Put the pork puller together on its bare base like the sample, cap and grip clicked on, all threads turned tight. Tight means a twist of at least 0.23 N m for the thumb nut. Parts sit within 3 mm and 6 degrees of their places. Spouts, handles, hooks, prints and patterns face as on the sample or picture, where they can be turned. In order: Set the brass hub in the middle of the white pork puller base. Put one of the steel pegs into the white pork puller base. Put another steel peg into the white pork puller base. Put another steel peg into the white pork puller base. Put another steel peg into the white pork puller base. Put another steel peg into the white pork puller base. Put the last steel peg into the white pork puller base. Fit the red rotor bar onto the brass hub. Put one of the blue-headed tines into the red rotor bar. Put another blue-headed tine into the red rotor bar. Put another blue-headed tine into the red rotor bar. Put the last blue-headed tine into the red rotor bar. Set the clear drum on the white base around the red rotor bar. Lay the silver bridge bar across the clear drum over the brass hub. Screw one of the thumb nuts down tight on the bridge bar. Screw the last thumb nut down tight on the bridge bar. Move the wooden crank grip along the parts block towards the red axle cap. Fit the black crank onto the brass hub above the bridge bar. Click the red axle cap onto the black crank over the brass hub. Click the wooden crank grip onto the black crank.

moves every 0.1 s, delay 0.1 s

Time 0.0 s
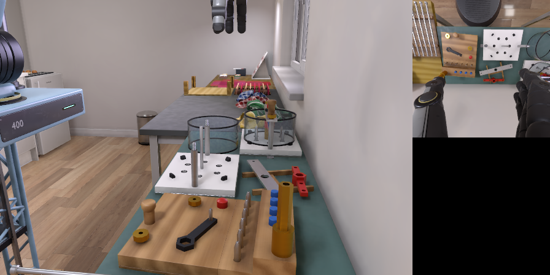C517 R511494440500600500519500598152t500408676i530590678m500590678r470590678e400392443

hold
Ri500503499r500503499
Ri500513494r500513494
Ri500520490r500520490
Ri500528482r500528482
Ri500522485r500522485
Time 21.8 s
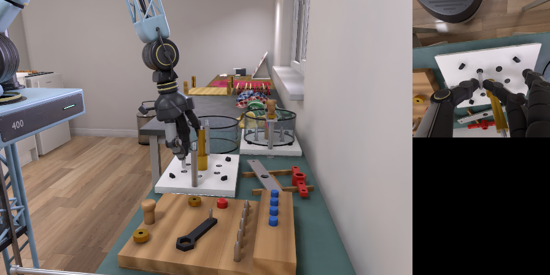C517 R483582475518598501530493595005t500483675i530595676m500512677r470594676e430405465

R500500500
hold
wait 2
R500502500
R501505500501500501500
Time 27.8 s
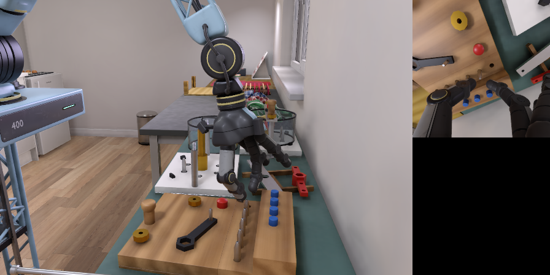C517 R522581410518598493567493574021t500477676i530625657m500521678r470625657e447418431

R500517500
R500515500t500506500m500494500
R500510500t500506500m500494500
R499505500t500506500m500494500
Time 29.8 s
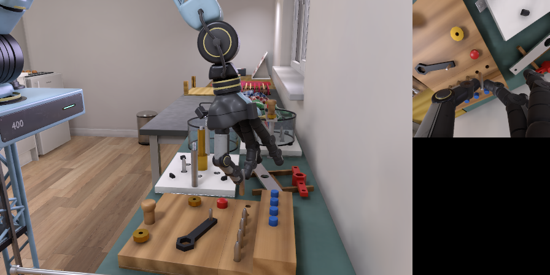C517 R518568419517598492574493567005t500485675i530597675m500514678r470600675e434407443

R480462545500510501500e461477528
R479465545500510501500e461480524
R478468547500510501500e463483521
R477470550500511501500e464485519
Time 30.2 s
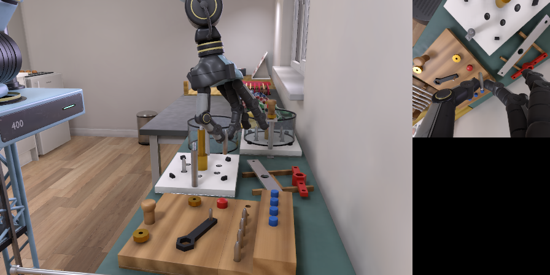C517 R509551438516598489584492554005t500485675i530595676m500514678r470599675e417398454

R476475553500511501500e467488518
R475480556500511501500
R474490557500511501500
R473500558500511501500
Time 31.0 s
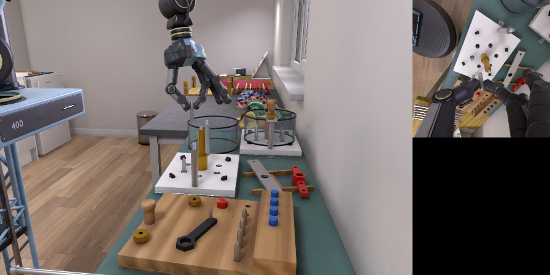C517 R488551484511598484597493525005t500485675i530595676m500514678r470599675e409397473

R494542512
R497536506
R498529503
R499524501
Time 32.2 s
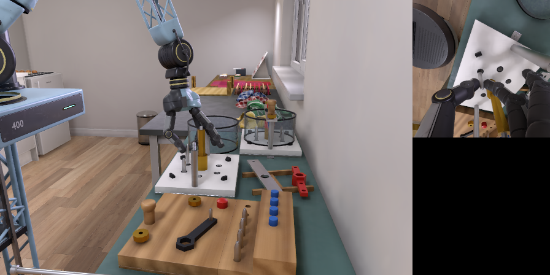C517 R485582490510598484597493522005t500485675i530595676m500514678r470599675e427410488

hold
R499501501501500497500
R498503502501500496500
R498506502500500497500
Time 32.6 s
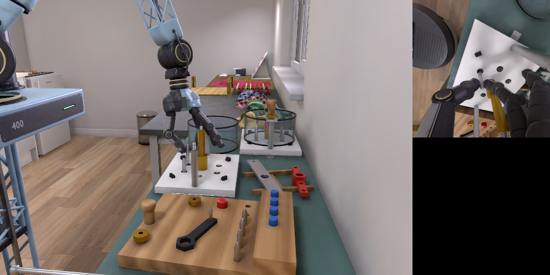C517 R485582490513598485597491522005t500485675i530595676m500514678r470599675e426410490

R500508501
R500508499
R500508499
R500510500
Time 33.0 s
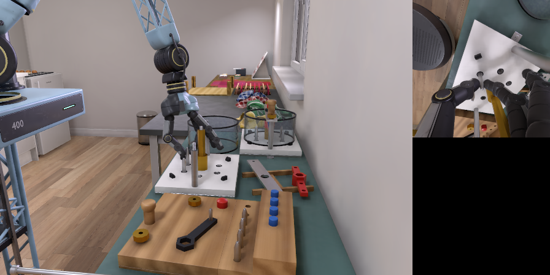C517 R485585490515598485597489522005t500485675i530595676m500514678r470599675e428412493

R500511500
R499510500
R499509500
R499507500
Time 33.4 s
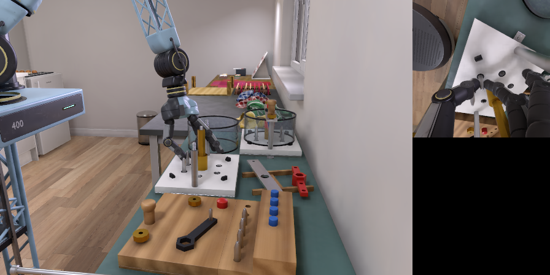C517 R485588490515598485597489522005t500486675i530595676m500514678r470599675e430414495

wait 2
R500504500t500508497m500486495
R500503500t500499500m500499500
R500502500m500501500
Rt500499500
R500501500t500499500
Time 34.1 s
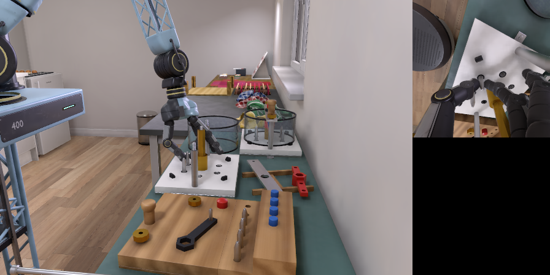C517 R485589490515598485597489522009t500484675i530595676m500516678r470599675e430415495

Rt500499500m500500499
Rt500495500i500502499m500504500r500502499
R500499500t500496500i500510495m500502500r500508495
R500494500t500494500i500513493m500504500r500511493
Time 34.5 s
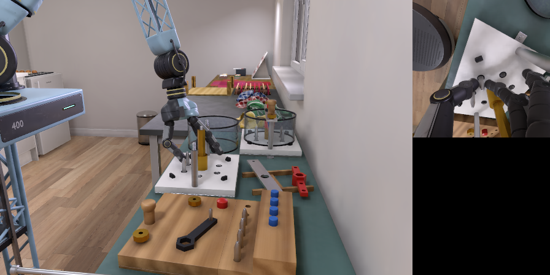C517 R485589490515598485597489522014t500481675i530597675m500519678r470601674e430415495

R500486500i500519489r500513491
R500474500501501500500i500518488m500502500r500514490
R500463499501504500500i500514490r500514490
R502451495501509500500i500509492r500511492
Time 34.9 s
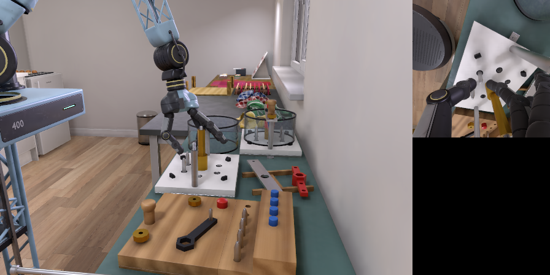C517 R485578490515598485597488519020t500477675i530618662m500521678r470618663e423408488

R504444491501514501500i500506495
R507443483503521501500r500503497
R511447475504528501500t500499501
R516457463505534500500r500503497
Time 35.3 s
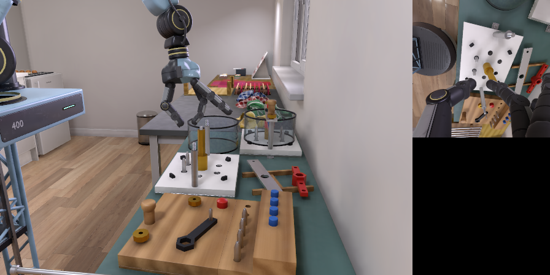C517 R488554483510599486599489488021t500477675i530624657m500521678r470622660e408397474

R519469454505539500500
R522483446505543499500
R523495443505543498500r500504496
R523506443505542496500
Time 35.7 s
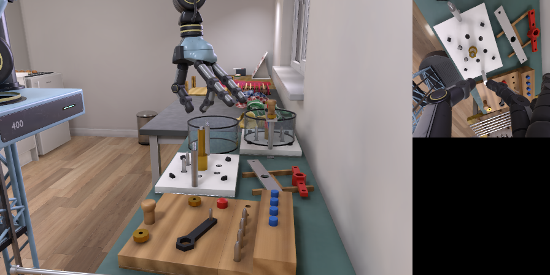C517 R496545461504600491573491432022t500476676i530624657m500521678r470622659e410396467

R522513443504541495500
R521518444502539495500r500504496
R521522446501537495500
R521526448501536495500
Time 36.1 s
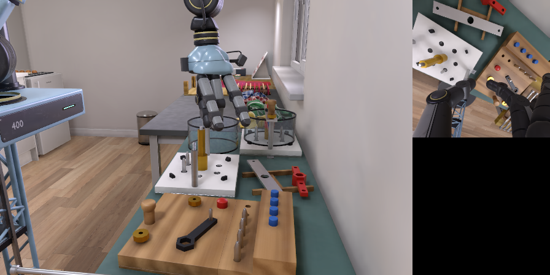C517 R506552437506600493520492402022t500476676i530624657m500521678r470622660e423402465

R519529448501535494500
R519531450499534494500
R517532453498533495500
R516531460498530495500
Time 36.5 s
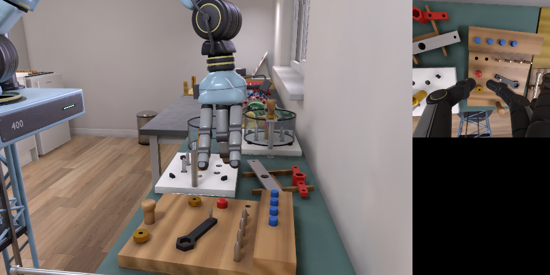C517 R514566415508599490468493406022t500476676i530624657m500521678r470622660e441412463

R514528465498526495500
R510524473498520496500
R508521480498514497500
R504516489499507499500
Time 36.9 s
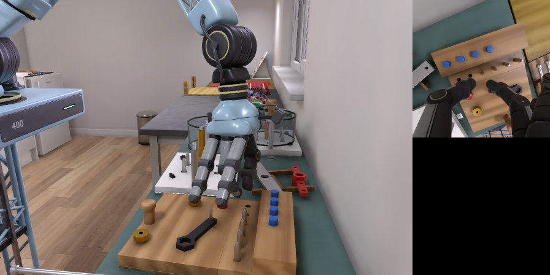C517 R519577402509598485439493421022t500476676i530624657m500521678r470622660e453423462

R502510494
R501505498
hold
R500500500
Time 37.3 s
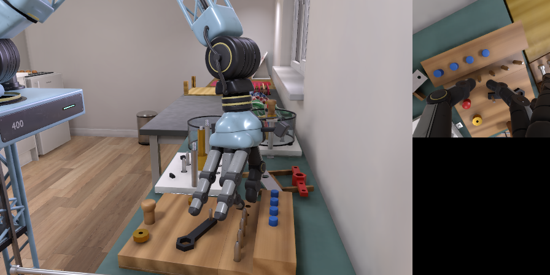C517 R520580400509598484438493422022t500476676i530624657m500521678r470622660e455425461

hold
hold
R500504501500500499500
R500510501t500502500m500499500r500503497
R500515501t500506500m500496500
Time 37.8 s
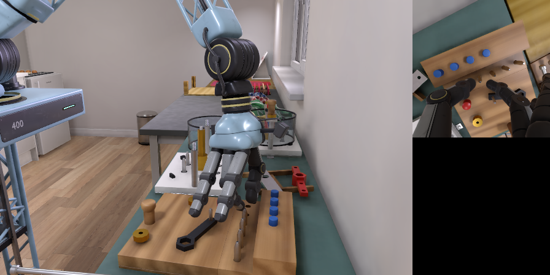C517 R520582400510598484438494422021t500476676i530624657m500521678r470622660e456426460

R500517501499500500500
R499515501t500506500m500496500
R500511501t500506500m500496500
Rt500506500m500496500
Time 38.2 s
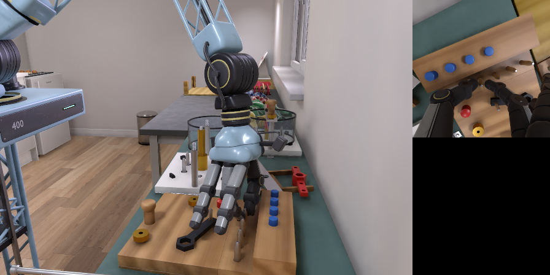C517 R520588401510598483438493422011t500483676i530624657m500517678r470621660e459429460

Rt500503500m500496500
R499500500t500503498m500494498r500503497
Rt500509495i500495505m500484493r500500499
Rt500515492i500493506m500476488r500496503
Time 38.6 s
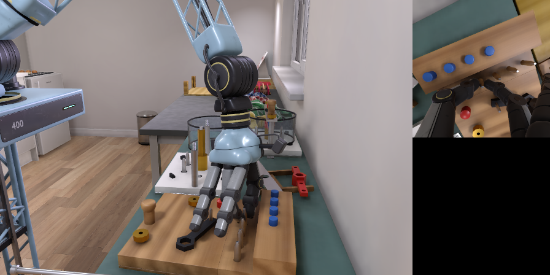C517 R520588401510598483438493422007t500484676i530624658m500515678r470620661e459429460

Rt500516492i500493506m500475488r500494505
Rt500516493i500492506r500494504
Ri500492506r500496503
R500499500i500492506r500496502
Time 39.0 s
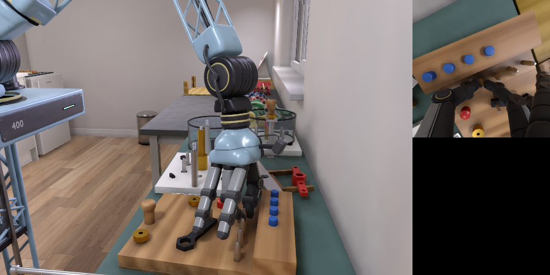C517 R520588401510598483438493422005t500486675i530614666m500514677r470611668e460429460

R500493500i500492505r500494504
R500486500i500492505r500496503
R500482500500497500500r500494503
R500482502500493500500i500494504r500497502
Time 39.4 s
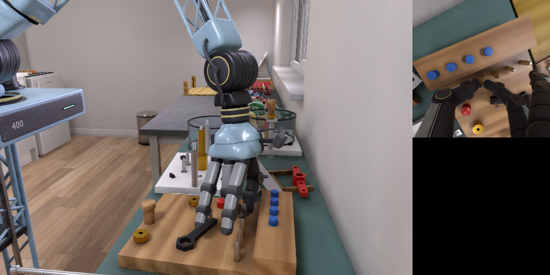C517 R520583401510598483439493421005t500486675i530605671m500514677r470606671e457426461

R498484510500483500500i500495503r500499500
R496487520500472500500r500497501
R494489531501463500500i500499500r500498501
R492491542501456500500i500499500r500496502
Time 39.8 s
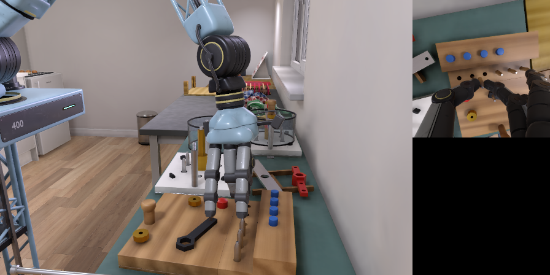C517 R518578409516598489474493404005t500486675i530600674m500514677r470602673e448418454

R491493549501453500500i500499500r500495502
R491494554501452500500i500497501r500497501
R491496556501452500500i500497501r500497501
R490497556501452500500i500496501r500496501
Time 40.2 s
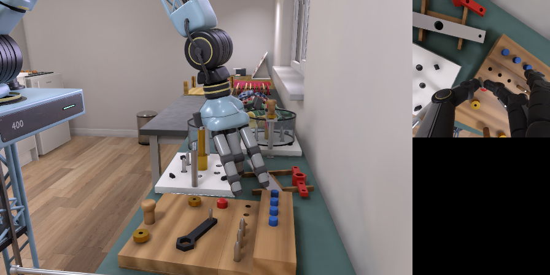C517 R515575432519598501544492411005t500486675i530598675m500514677r470598675e439410445

R490499555501454501500
R491501552501457501500
R492503546501463500500
R493503538501468500500
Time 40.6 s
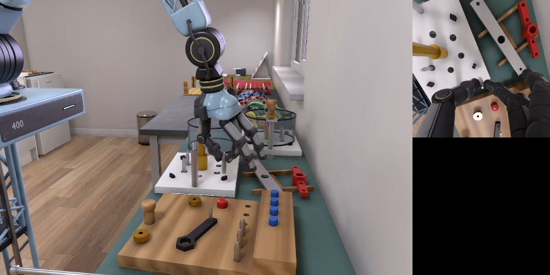C517 R511576455515598512589492456005t500486675i530595676m500514677r470594676e438410441

R495503531501474501500
R496504526501478501500
R496506522501480500500
R497506519501482500500
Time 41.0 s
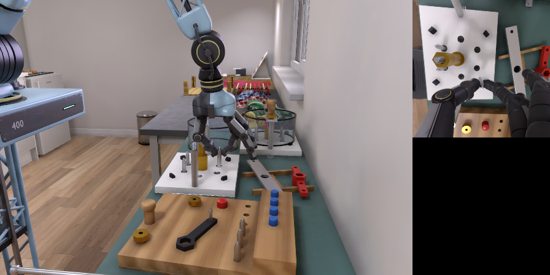C517 R508577467509598516599493491005t500486675i530595676m500514677r470594676e441412439

R498506514500489500500
R499507509500496500500
R499505505
hold
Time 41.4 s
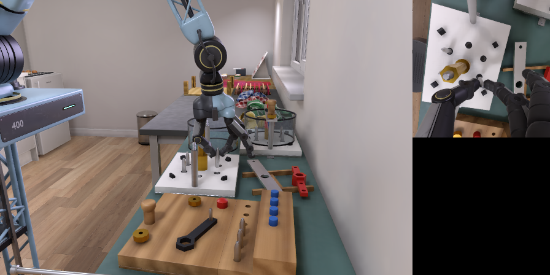C517 R508580472507598517600493501005t500486675i530595676m500514677r470594676e444414440

hold
hold
hold
R500503499501500502500
R501506498502500504500
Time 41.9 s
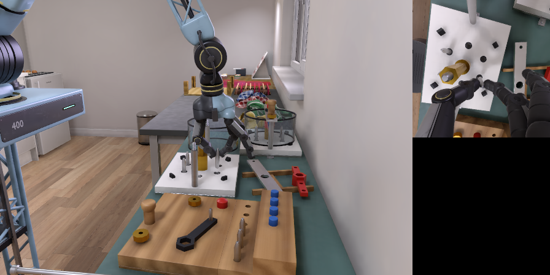C517 R508580471507598517600493501005t500486675i530595676m500514677r470594676e445415439

R502509498502500504500
R501510499
R500510500500499501500
R500510500
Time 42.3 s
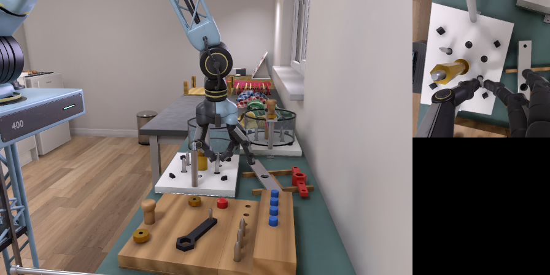C517 R508584471502598519600497501005t500486675i530595676m500514677r470594676e449419437

R500510500
R499513500
R499514500
R499513500
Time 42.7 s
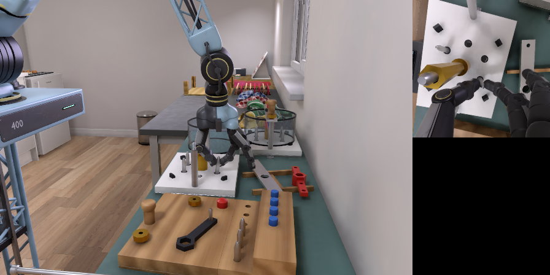C517 R508587471502598519600498502005t500486675i530595676m500515677r470594676e451421437

R499509500
hold
hold
hold
Rt500508497m500487495
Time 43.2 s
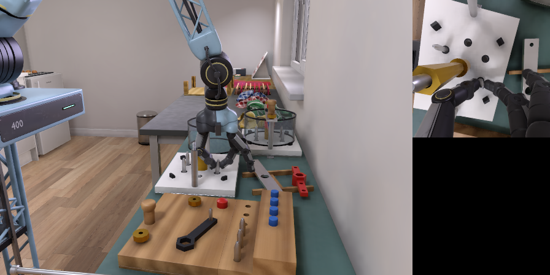C517 R508589471502598519600498502006t500486675i530595676m500515677r470594676e452421437

R500504500t500501500m500499500
R500503500t500499500m500501500
R500502500
Rt500499500
Rt500498500i500502499m500501500r500502499
Rt500494500i500505498m500505500r500506498
R500499500t500491500i500515492m500507500r500518491
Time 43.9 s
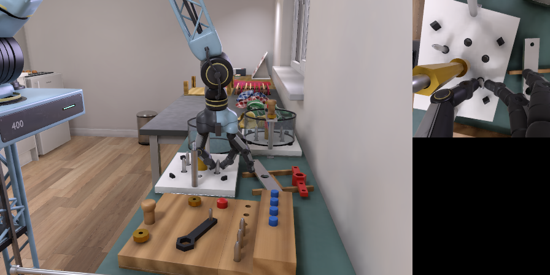C517 R508589471502598519600498502011t500483675i530596675m500517677r470595676e452422437

R500494500i500517491r500518490
R500489500500502500500t500497501i500516490m500501501r500516490
R500485496500509500500i500514490r500515489
R501483490499517500500i500512491r500512491
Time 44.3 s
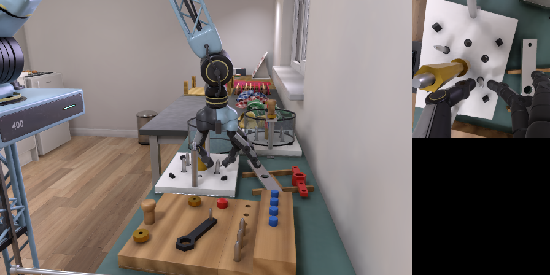C517 R508586471502598519600498499023t500476676i530613666m500523678r470614665e449419437

R502482478497527500500i500509493
R504482466496536500500
R505485456496542501500r500501499
R506488447496545502500i500502498
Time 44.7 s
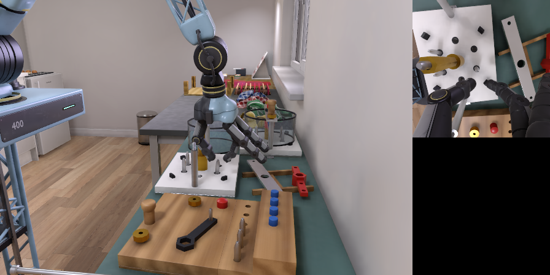C517 R510578459510599513589497455021t500477676i530623659m500521678r470624658e441412444

R508491441496546502500
R508494439496547503500r500502498
R508497437496547504500
R509499436496546504500
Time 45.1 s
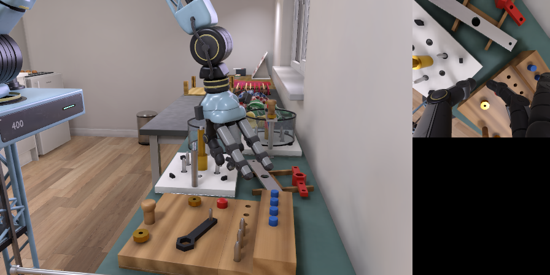C517 R513575433510599501538497408021t500477676i530622659m500521678r470623659e441412451

R509502437497545504500
R508503439498543504500
R507505445498538504500
R506506454499533504500
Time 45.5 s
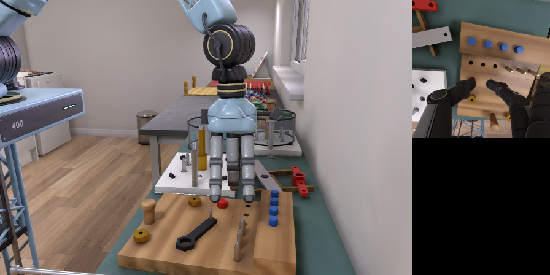C517 R516575406502600494473495404021t500477676i530622659m500521678r470623659e452421452

R505507465499527503500
R504508474499520502500
R502508483500511501500
R501507489500504500500
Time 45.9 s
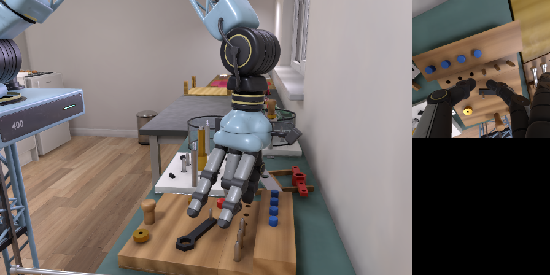C517 R518578392495600495440493420021t500477676i530622659m500521678r470623659e459428450

R500504495
hold
hold
hold
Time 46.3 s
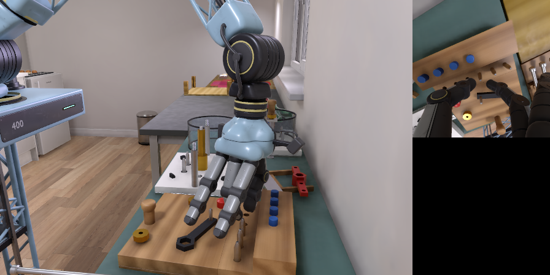C517 R518580391496600495439493421021t500477676i530622659m500521678r470623659e460429449

hold
R500500500
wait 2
R500505500
R499510500t500502500m500498500r500502498
R499515500t500506500m500495500
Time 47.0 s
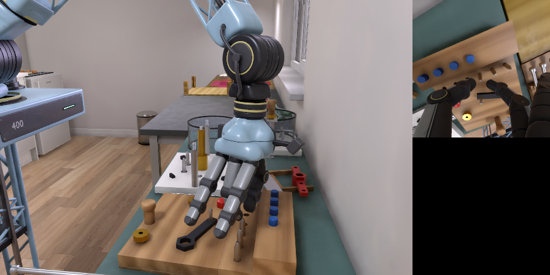C517 R518581391496600495439493421021t500477676i530622659m500521678r470623659e461430449

R499516500499500499500m500495500
R500514500t500506500m500495500r500502498
R500510500t500506500m500494500
R500505500t500506500m500495500
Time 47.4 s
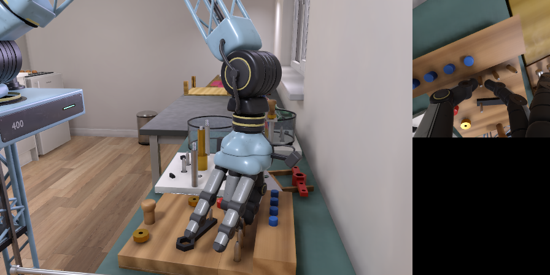C517 R518588391496600494439493421010t500482676i530622659m500516678r470622659e464433448

Rt500503499i500502498m500495498
Rt500509496i500499500m500485493r500499500
Rt500514493i500495504m500476488r500496503
Rt500516492i500493506m500474487r500493506
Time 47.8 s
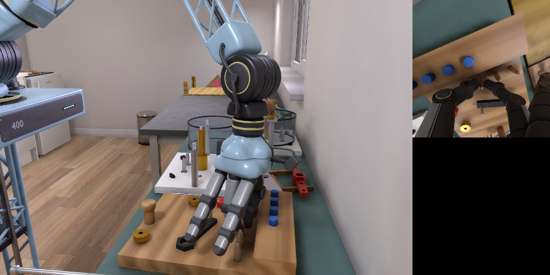C517 R518588391496600494439493421006t500485676i530620661m500514678r470620662e464433448

Rt500517492i500494505m500473487r500494505
Ri500495504r500495503
Ri500495503r500496503
R500499500t500516493r500497502
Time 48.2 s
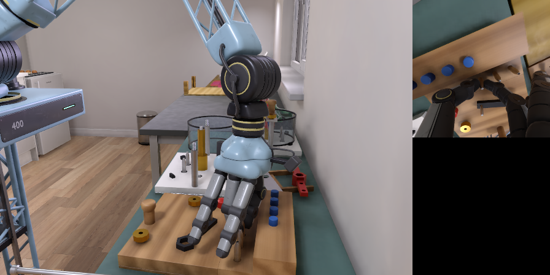C517 R518588391496600494439493421005t500486675i530611668m500514678r470609669e464433448

R500494500i500498501
R500488500i500494503
R500482500500499500500i500493504
R499480503500497500500i500493504r500499501
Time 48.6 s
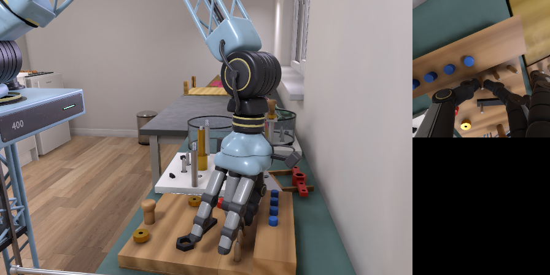C517 R518585391497600494439493421005t500485675i530606671m500514678r470608670e461431449

R499481513500493500500i500494503r500498501
R498483525500490501500
R497484540500487501500i500496502r500500499
R496485551500485500500i500496501
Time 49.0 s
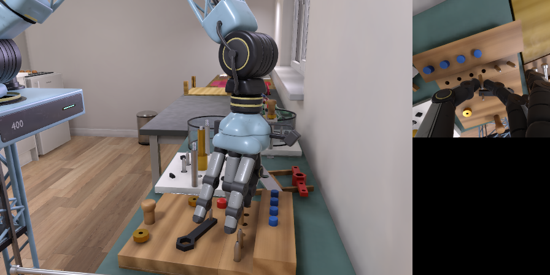C517 R517577398497600493449493414005t500486675i530599675m500514678r470603674e455424455

R495485557500484500500
R494487559501485501500
R495490560501485501500
R495491560500485501500
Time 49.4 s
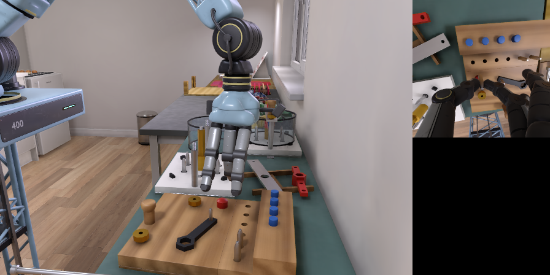C517 R515571423498600493470493405005t500485675i530595676m500514678r470602674e445416466

R495493561500486500500
R494495561500486500500
R495497560501486500500
R495500559501486501500
